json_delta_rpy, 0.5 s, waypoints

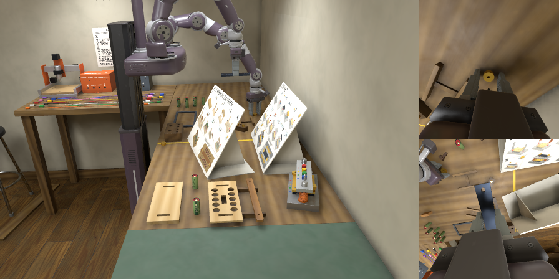R 399 -49 1161, 0 0 -100, 0 -100 0, 28. L 530 163 881, -1 0 -100, 91 42 -1, 40. Base. Camera 258 -1671 1488, 0 92 -39, 100 -2 -3

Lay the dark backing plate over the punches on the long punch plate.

{"right": {"position": {"x": -0.2, "y": 0.0, "z": 0.9}, "grip": 0.17}, "left": {"position": {"x": -0.4, "y": 0.2, "z": -3.1}, "rotation": {"roll": -0.3, "pitch": -0.3, "yaw": 0.0}, "grip": 0.13}, "base": {"forward": 0.1, "left": 0.2, "turn_left": 0.0}}
